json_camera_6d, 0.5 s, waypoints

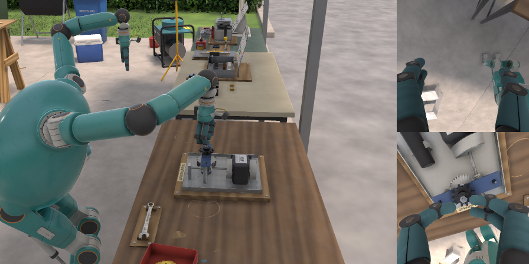R 30 35 1486, 0 90 43, -39 40 -83, 21, tips 0 -20 130, 12 18 131, -12 18 131. L -364 -345 2069, 0 90 44, 23 42 -88, 126, tips 0 75 145, 12 -74 147, -12 -74 147. Base. Camera 829, 0 -90 -44
{"right": {"position": [0.030, 0.035, 1.486], "rotation": [0.919, 0.167, -0.358, -0.394, 0.399, -0.828], "gripper": 0.021, "thumb": [0.000, -0.020, 0.130], "index": [0.012, 0.018, 0.131], "middle": [-0.012, 0.018, 0.131]}, "left": {"position": [-0.364, -0.345, 2.069], "rotation": [0.973, -0.101, 0.207, 0.230, 0.425, -0.876], "gripper": 0.126, "thumb": [0.000, 0.075, 0.145], "index": [0.012, -0.074, 0.147], "middle": [-0.012, -0.074, 0.147]}, "base": [0.000, 0.000, 0.000]}

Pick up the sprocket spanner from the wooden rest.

{"right": {"position": [-0.038, 0.062, 1.399], "rotation": [0.985, -0.088, 0.148, 0.171, 0.408, -0.897], "gripper": 0.022, "thumb": [0.000, -0.021, 0.130], "index": [0.012, 0.019, 0.131], "middle": [-0.012, 0.019, 0.131]}, "left": {"position": [-0.364, -0.345, 2.069], "rotation": [0.973, -0.101, 0.207, 0.230, 0.425, -0.876], "gripper": 0.126, "thumb": [0.000, 0.075, 0.145], "index": [0.012, -0.074, 0.147], "middle": [-0.012, -0.074, 0.147]}, "base": [0.000, 0.000, 0.000]}
